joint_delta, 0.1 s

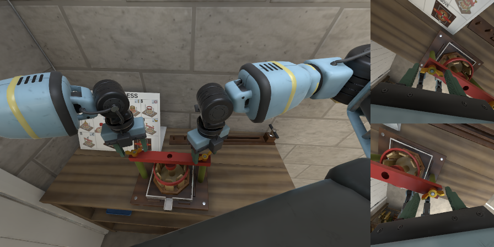R joints 119 41 -106 125 94 -79 68, 372 -154 218, -1 0 -100, 24 -97 0, 64. L joints 117 23 -104 100 -83 79 -105, 456 70 217, 0 0 -100, 0 -100 0, 64. Torso joints 475. Base. Head -16 45. Camera 145 -22 618, 68 -19 -71, -27 -96 0

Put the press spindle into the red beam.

R507503507502510493498500 L506503506502509509491500 B500500500
